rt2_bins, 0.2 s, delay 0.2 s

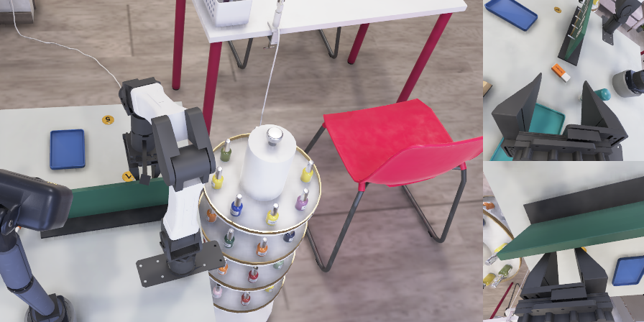R 254 -270 867, -10 3 -99, 10 99 2, 31. L 276 101 901, -5 -83 -56, -98 -6 18, 75. Camera -519 -63 2046, 52 -30 -80, -35 -93 13

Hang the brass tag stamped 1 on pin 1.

0 124 129 127 130 128 128 161 128 128 128 128 128 128 0
